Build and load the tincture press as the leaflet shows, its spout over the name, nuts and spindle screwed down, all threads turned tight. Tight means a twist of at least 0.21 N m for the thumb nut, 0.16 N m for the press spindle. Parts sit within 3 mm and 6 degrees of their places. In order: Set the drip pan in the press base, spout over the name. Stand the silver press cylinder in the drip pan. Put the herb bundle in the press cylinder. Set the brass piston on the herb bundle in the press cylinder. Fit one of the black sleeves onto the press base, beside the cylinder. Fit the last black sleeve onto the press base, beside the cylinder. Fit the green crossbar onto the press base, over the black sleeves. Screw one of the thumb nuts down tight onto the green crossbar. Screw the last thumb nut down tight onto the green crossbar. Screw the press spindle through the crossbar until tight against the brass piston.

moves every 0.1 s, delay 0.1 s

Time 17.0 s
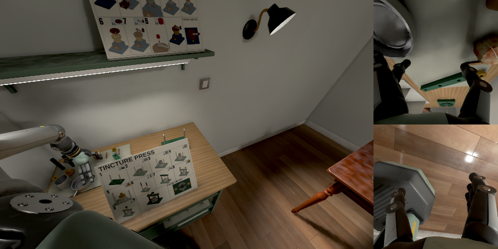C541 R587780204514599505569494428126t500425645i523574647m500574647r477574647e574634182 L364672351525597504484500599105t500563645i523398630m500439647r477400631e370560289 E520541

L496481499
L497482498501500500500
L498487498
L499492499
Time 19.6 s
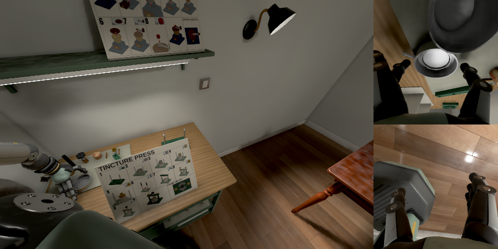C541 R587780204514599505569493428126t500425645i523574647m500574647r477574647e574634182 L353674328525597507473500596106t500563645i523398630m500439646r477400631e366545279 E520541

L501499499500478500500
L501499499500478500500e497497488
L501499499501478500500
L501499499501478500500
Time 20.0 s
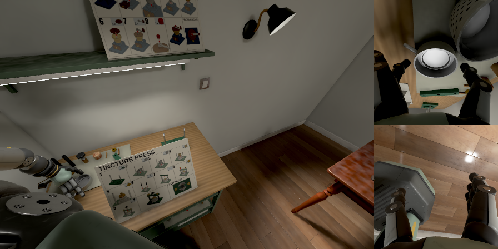C541 R587780204514599505569494428126t500425645i523574647m500574647r477574647e574634183 L353674328521597514444500583106t500563645i523398630m500439646r477400631e365543275 E520541

L501499498500480500500
L501499499500484500500
L501499499500491500500
hold
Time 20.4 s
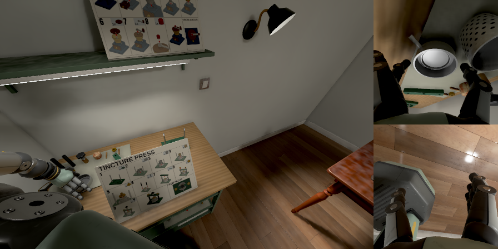C541 R587780204514599505569494428126t500425645i523574647m500574647r477574647e574634183 L353674328516597521422499562106t500563645i523398630m500439646r477400631e365542272 E520541

hold
L501500499500499500500t500498500i500499499m500502500r500498498
L502501499t500495500m500506500
L502500500
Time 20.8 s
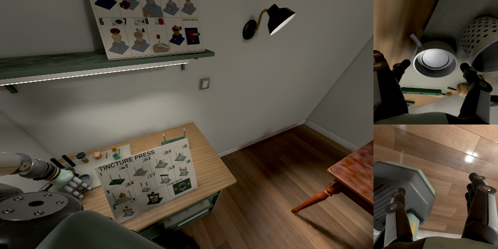C541 R587780204514599505569494428126t500425645i523574647m500574647r477574647e574634183 L353674328515597521420500560105t500562645i523398630m500439646r477400631e365542272 E520541

Lm500506500
Lt500498500m500506500
Lt500498500m500506500
Lt500497500m500506500
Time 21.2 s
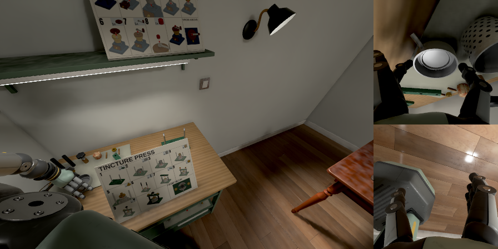C541 R587780204514599505569494428126t500425645i523574647m500574647r477574647e574634183 L353674328515597521420500559094t500558645i523399631m500446646r477400632e365542272 E520541

Lt500496500m500506500
Lt500496500m500500501
Lt500496500m500499500
Lt500498500i500499499m500506500
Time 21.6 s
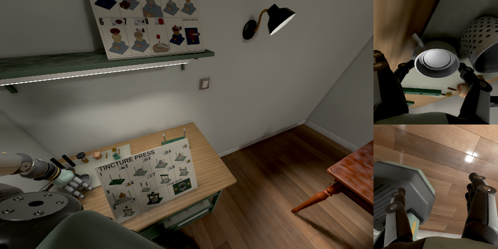C541 R587780204514599505569494428126t500425645i523574647m500574647r477574647e574634183 L353674328515597521420500559087t500555645i523399631m500450647r477400632e365542272 E520541

Lt500493501i500501501m500515500r500500499
L501497499t500488501i500504504m500523499r500503503
L501494499t500486501i500507505m500522498r500506504
L501489501t500483500i500508506m500522497r500506504
L503484503501502499500i500507505r500506504
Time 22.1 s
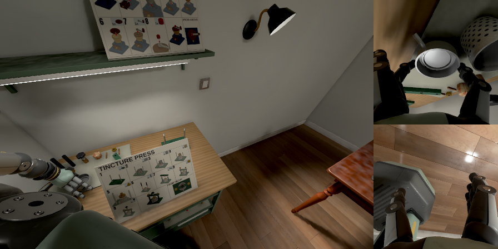C541 R587780204514599505569493428126t500425645i523574647m500574647r477574647e574634183 L354673328515597521420500559082t500554645i523405636m500454647r477406636e365541271 E520541

L506476508502505498500i500507504r500507504
L509471513503508498500t500485500i500507504r500507504
L514468518503509497500i500507504r500507504
L520466522504509496500t500485500i500507504r500507504
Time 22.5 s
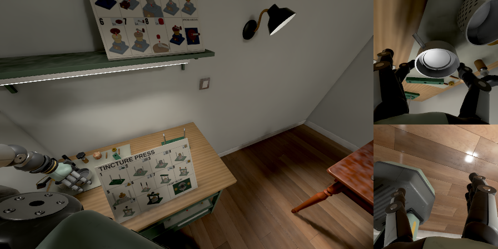C541 R587780204514599505569494428126t500425645i523574647m500574647r477574647e574634183 L356664331519596523424500565082t500554645i523413640m500453647r477413640e365537269 E520541

L528467525504508496500t500484500i500506503r500507504
L535471526503506497500
L542476526503501497500t500485500i500503501
L547480525502497497500
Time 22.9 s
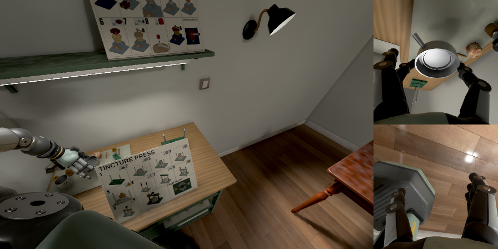C541 R587780204514599505569494428126t500425645i523574647m500574647r477574647e574634183 L367651343527593525432500573082t500554645i523420644m500453647r477420645e366533268 E520541

L550483523501494498500
L553485522501492499500
L555486522502491499500
L554486522502491499500
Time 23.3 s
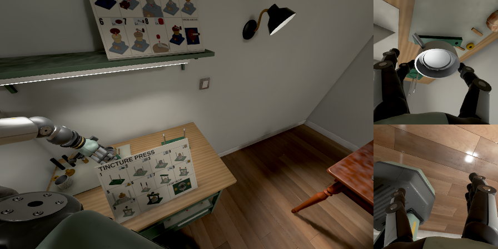C541 R587780204514599505569494428126t500425645i523574647m500574647r477574647e574634183 L392643355526592530425500566082t500554645i523422645m500453647r477421645e366534269 E520541

L554486523501491499500
L554486523501491499500
L554486522501491499500
L554486521501491499500
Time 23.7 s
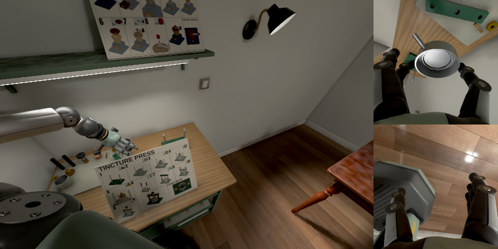C541 R587780204514599505569493428126t500425645i523574647m500574647r477574647e574634183 L415637366523591535417500555082t500554645i523422645m500454647r477421645e366542277 E520541

L554486521501491499500
L555486522501491499500
L555486522501490499500e527539546
L554486522502491499500e535533547
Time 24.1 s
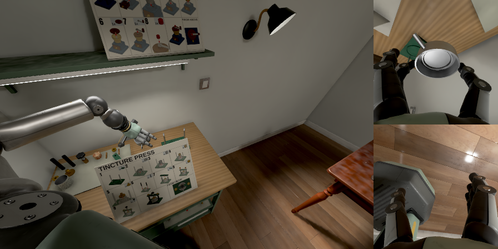C541 R586780204514599505569493428126t500425645i523574647m500574647r477574647e574634183 L438632376519590539410501543082t500554645i523422645m500454647r477422645e372559293 E520541

L554486521502491500500e542522549
L554488520501491500500e545507548
L551489521499492500500e547494545
L545494521496493501500e547487540
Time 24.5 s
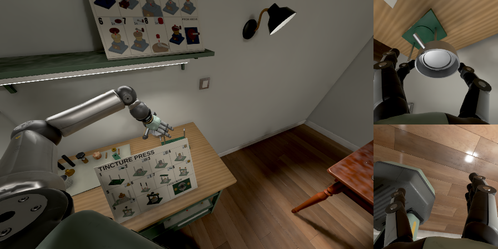C541 R586780204514599505569493428126t500425645i523574647m500574647r477574647e574634182 L461626387514589543405500530082t500554645i523422645m500454647r477422645e389568314 E520541

L537500520494494502500e546484534
L528505518493496502500e543485527
L519508515492498502500e536485520
L510510511492499502500e529489514
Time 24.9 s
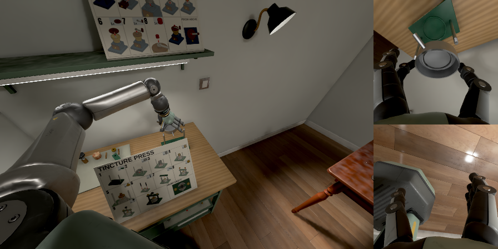C541 R586780204514599505570494428126t500425645i523574647m500574647r477574647e573634182 L476628396508594535403500523082t500554645i523422645m500454647r477422645e408562330 E520541

L505508508493500501500e521492509
L501506504495500501500e516495507
Le507497503
L500499499
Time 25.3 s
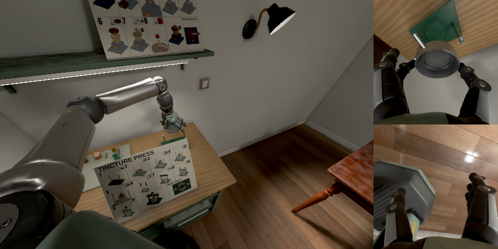C541 R586780203514599505570494428126t500425645i523574647m500574647r477574647e573634182 L477632399506597525402500522082t500554645i523422645m500454647r477422645e418558334 E520541

hold
L500499498
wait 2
L500502499
L500506499e502499501
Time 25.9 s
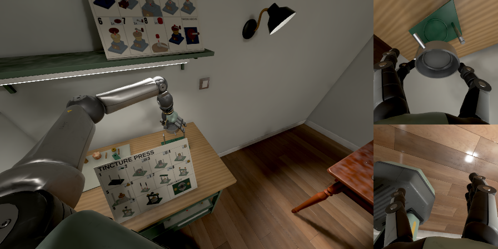C541 R586780204514599505569494428126t500425645i523574647m500574647r477574647e574634182 L478632399506596526402500522082t500554645i523422645m500454647r477422645e418557334 E520541

L501513499e504498502
L502518499500501500500e503502501
L501523498
L501524499
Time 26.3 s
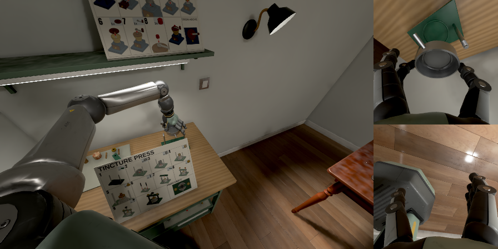C541 R586780204514599505569494428126t500425645i523574647m500574647r477574647e574634182 L478637399506597525402500522082t500554645i523422645m500454647r477422645e419558335 E520541

L501524499500501500500
L501524499
L501524499
L501525498
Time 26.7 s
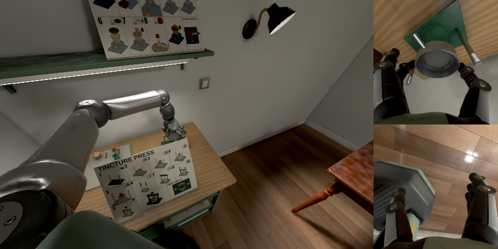C541 R586779204514599505569494428126t500425645i523574647m500574647r477574647e574634181 L479649399506597525403500524082t500554645i523422645m500454647r477422645e420563335 E520541

L502524498500501500500
L502525499
L501523499
L501520499501501501500
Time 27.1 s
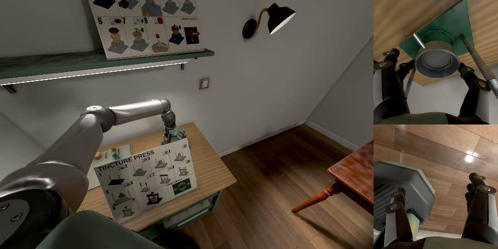C541 R586779204514599505569494428126t500425645i523574647m500574647r477574647e574634182 L479661399506597524403500524082t500554645i523422645m500454647r477422645e423569335 E520541

L501514499
L501508499
L500503498
hold
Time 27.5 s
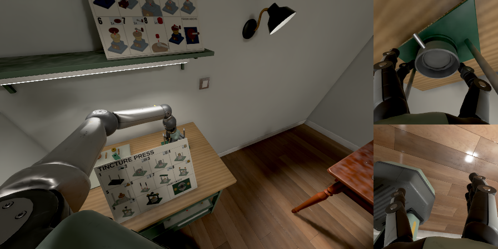C541 R586779204514599505569494428126t500425645i523574647m500574647r477574647e574634181 L480668399506597525403499525082t500554645i523422645m500454647r477422645e424572335 E520541

hold
hold
L500499500
L500500500
L500502500500500499500
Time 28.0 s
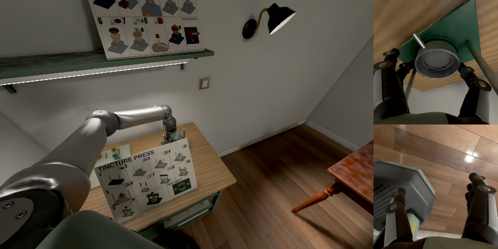C541 R586779204514599505569494428126t500425645i523574647m500574647r477574647e574634182 L480668399506597525403499525082t500554645i523422645m500454647r477422645e424572335 E520541

L500502500
L499502499
L500503499
L500503499
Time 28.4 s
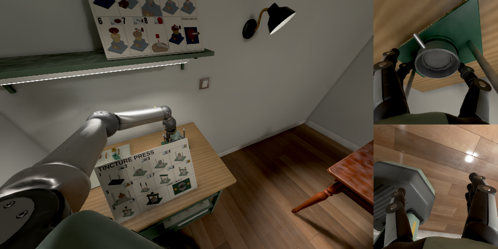C541 R586779204514599505569494428126t500425645i523574647m500574647r477574647e574634182 L480670399506597525403500525082t500554645i523422645m500454647r477422645e425573334 E520541

L500502499
L500501498
hold
hold
